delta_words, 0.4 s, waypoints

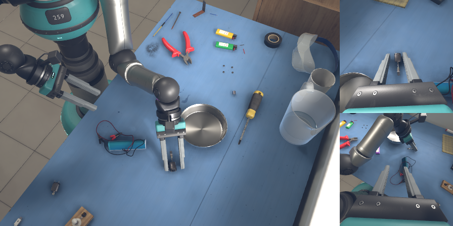R -215 723 473, 73 68 -5, -7 0 -100, 40. L 6 868 336, 9 76 -65, -99 -1 -14, 36. Camera 885, -1 86 51, 100 1 0

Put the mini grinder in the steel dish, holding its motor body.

R right 0 L right 0 close 36
